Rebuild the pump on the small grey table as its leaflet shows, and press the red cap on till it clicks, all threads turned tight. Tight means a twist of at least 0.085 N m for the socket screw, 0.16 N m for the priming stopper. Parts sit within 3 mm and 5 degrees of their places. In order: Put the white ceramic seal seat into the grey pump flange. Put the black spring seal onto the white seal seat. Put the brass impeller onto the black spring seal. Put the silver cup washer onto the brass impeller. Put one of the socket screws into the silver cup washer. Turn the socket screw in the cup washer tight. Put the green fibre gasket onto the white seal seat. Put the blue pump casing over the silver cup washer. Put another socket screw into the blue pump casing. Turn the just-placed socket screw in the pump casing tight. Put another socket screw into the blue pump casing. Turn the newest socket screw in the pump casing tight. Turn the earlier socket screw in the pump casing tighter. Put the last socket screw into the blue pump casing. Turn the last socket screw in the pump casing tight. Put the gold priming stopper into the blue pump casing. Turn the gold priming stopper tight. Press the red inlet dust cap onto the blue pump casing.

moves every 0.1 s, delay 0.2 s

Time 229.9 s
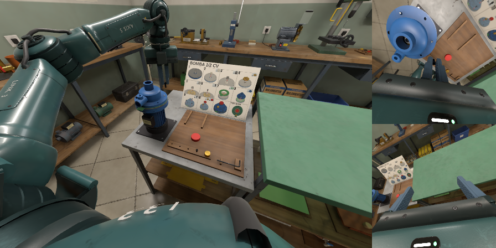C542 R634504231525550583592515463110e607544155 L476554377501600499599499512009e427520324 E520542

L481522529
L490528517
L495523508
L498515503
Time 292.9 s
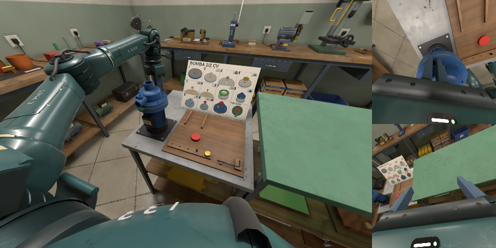C542 R634504231525550583592515463110e607544155 L466574392500600500556500417009e429530327 E520542

L501500500500510500500
L501500499500511500500
L500500499500511499500
hold
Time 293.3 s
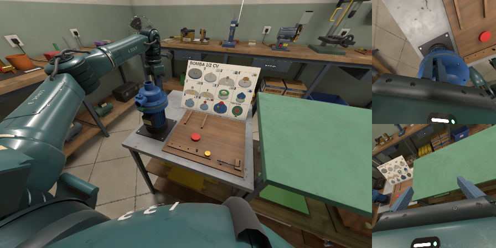C542 R634504231525550583592515463110e607544155 L466574392500600500546500411009e429530327 E520542

L500500500500502500500
L500500500500501500500
hold
L500500500500500500510
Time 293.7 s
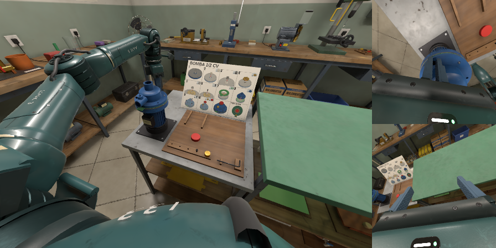C542 R634504231525550583592515463110e607544155 L466574392500600500540500409008e429530327 E520542

L500500500500500500505
L501499498499498499500
L502495499500487499500
L502493502500478500500
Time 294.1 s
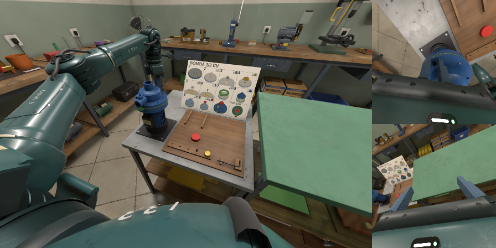C542 R634504231525550583592515463110e607544155 L466574392501600500542499409013e429530327 E520542

L501494502500483500500
L500498501
hold
hold
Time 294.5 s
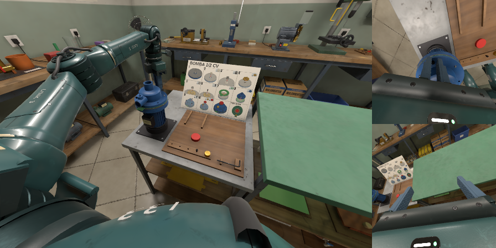C542 R634504231525550583592515463110e607544155 L467572393501600500561499420013e431529327 E520542

L499501499500483500500
L496503499500466500500
L496504500500459500500
L497504500499459500500
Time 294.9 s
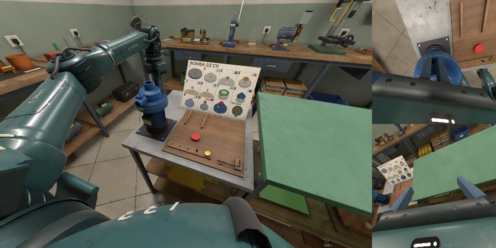C542 R635504231525550583592515463110e607544155 L466573393501600500579499438013e430530327 E520542

L499503500499460500500
L499503500500462500500
L499502500500476500500
hold
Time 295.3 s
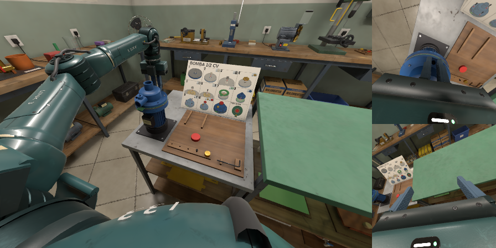C542 R634504231525550583592515463110e607544155 L465574393501600500600499494013e429530327 E520542

hold
hold
hold
L500500500500500500486
hold
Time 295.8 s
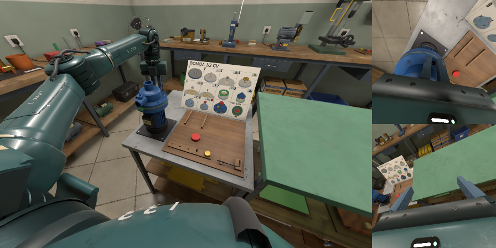C542 R634504231525550583592515463110e607544155 L465574393501600500600499501013e429530327 E520542

hold
hold
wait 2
L500500500500510500500
L501500500500518500500
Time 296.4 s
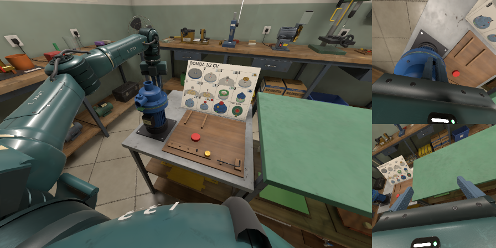C542 R634504231525550583592515463110e607544155 L465574393501600500600499501009e429530327 E520542

L501500500500513500500
L500500500
hold
hold
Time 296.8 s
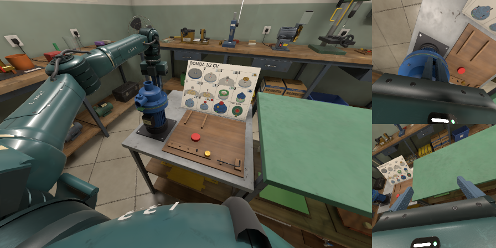C542 R634504231525550583592515463110e607544155 L465574393501600500599499485008e429531327 E520542

L500500500500509500500
L501500500500516500500
L500500500500511500500
L500500500500504500500
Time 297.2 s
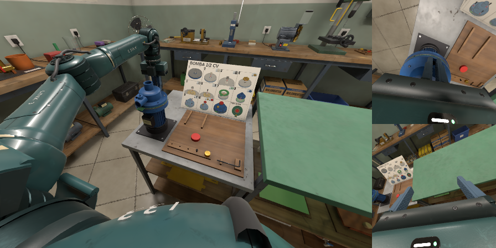C542 R634504231525550583592515463110e607544155 L465574393501600500596499472008e429531327 E520542

hold
hold
L500500500500509500500
L500500499500516500500
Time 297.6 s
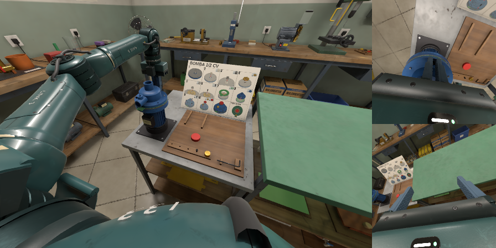C542 R634504231525550583592515463110e607544155 L465574393501600500595499469008e429531327 E520542

L500500499500512500500
hold
L500500500
hold
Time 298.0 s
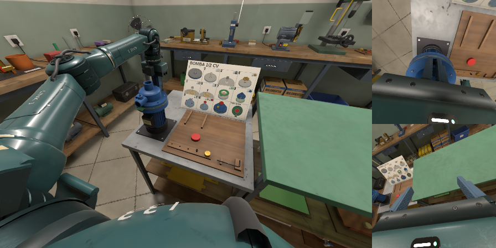C542 R634504231525550583592515463110e607544155 L466574393501600500589499454008e429531327 E520542

hold
L500500500500509500500
L501500499500516500500
L500500500500512500500
L500500500
hold
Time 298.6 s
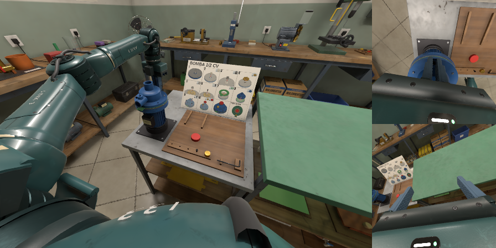C542 R634504231525550583592515463110e607544155 L466574392501600500583499444009e429531327 E520542

hold
L500500500501504500500
L500500500501507500500
L500500500500506500500
